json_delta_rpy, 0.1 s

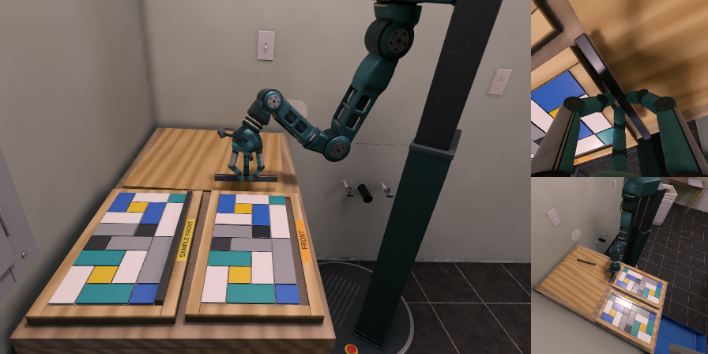R 353 289 68, 0 0 -100, -40 -92 0, 18, tips 0 -16 151, 17 10 152, -13 8 151. Base. Camera -156 1027 565, 45 -75 -49, -84 -54 6

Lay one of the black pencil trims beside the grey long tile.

{"arm": {"position": {"x": -14.0, "y": 9.5, "z": 3.6}, "rotation": {"roll": -0.3, "pitch": 0.3, "yaw": 4.1}, "grip": 0.02}}
